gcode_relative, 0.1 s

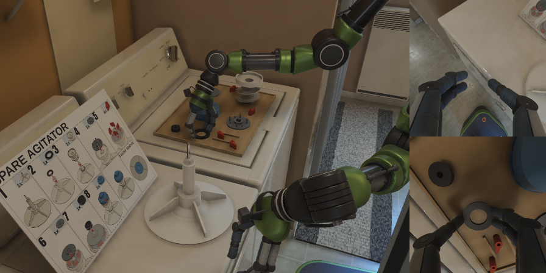R 642 -76 28, 1 0 -100, -49 -87 0, 47, tips 0 -33 145, 12 32 147, -12 32 146. L 399 520 137, 39 31 -87, 62 -79 0, 36, tips 0 27 146, 12 -26 147, -12 -26 147. Base. Camera 341 1038 776, 21 -80 -56, -97 -26 1

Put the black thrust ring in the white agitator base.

T1 G91 G1 X0.0 Y0.0 Z0.0 A0.0 B0.0 C0.0 S43.5
T1 M100 (index) 0.0 -4.6 0.0
T1 M100 (middle) 0.0 -3.6 -0.3
T2 G91 G1 X0.0 Y0.0 Z0.0 A0.0 B0.0 C0.0 S36.2
